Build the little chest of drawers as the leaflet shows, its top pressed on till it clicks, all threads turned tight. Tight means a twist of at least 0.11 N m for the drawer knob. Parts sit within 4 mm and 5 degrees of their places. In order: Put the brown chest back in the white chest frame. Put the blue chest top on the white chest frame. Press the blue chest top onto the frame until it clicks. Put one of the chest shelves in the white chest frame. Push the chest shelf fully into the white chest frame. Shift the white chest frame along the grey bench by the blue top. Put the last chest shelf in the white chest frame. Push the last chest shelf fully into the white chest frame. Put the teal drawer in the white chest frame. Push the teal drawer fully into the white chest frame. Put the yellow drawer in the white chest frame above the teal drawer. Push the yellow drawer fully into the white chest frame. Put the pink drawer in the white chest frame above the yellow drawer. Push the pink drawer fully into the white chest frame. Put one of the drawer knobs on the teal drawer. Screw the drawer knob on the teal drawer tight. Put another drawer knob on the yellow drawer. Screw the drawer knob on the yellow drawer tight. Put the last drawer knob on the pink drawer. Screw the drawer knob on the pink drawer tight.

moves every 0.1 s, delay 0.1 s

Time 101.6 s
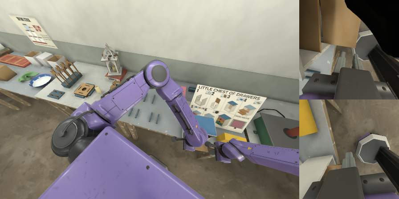C555 R598678271501600504480504402000e615548236 L555669284501600503480503402024e504560320

R478504480511500497500 L522444510e489475502
R471504493518500496500 L524451515e491483502
R466505505525500495500 L527461522e494491502
R462504515530500494500 L531469528e498499502
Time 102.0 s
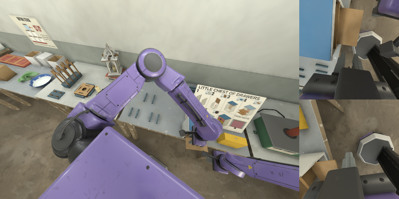C555 R591679264504599516480516403000e619550229 L562651288501600503480503402024e500551321

R461503520532500493500 L533478536e501507502
R463501521530500494500 L536490547e505517502
R469500517525500495500e502549495 L534500553e506523502
R480500511516500497500e500533497 L527507550
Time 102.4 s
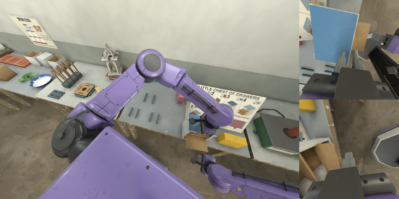C554 R578680270511587547482549414000e625569221 L573644301500600503479503402024e500552322

Re500516499 L517507538
L509505522
hold
hold
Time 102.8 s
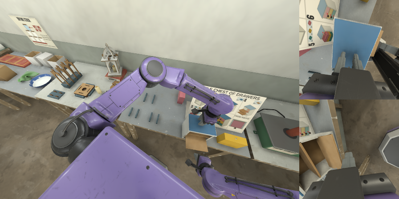C555 R575680271512582556483557420000e625577220 L579646312500600503479503402024e501559322

hold
R501500505 L500506500
R502499510 L500510500
R504499515 L500510500
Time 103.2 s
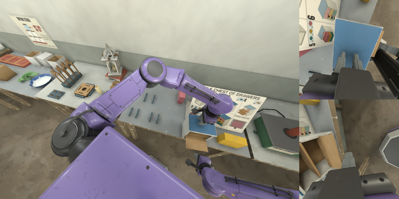C555 R575680272512582556483557420000e625577221 L579647313501600503480503402024e502559323

R504498518 L500506500
R505498521
R505497524
R507498529
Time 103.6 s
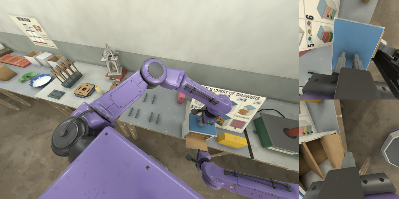C554 R577679278512582556483557420000e625576224 L579648313501600503480503402024e502561323

R507498533
R508498536501500500500
R508499535
R506499529
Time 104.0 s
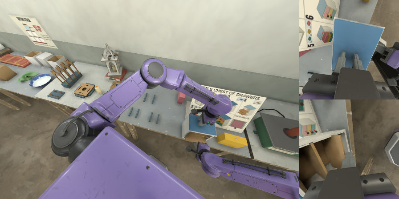C555 R579679289512582556484558420000e623574228 L579648313501600503480503402024e502561322

R505499521
R502499512
hold
hold
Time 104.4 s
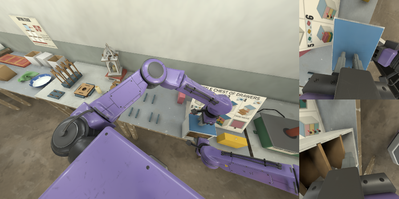C554 R580679295512582556483558420000e622573232 L579648313501600503480503402024e502561323

R501500503
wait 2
R498497490500499500500 L500493500
R493495478499496500500 L498483501
R481490471494482498500 L486474507
